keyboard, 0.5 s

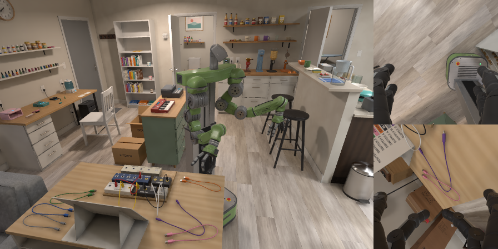R 74 754 975, -40 71 -58, 68 65 34, 126, tips 18 -83 142, 18 82 143, -18 18 146, -18 -18 146. L 692 785 1476, 0 100 0, -80 0 -61, 126, tips 18 74 147, 18 -74 147, -18 -74 147, -18 74 147. Base. Camera 1775, -2 43 90, 100 4 0

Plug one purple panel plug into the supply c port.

R> a104 r4 s83 i17 q2 j25
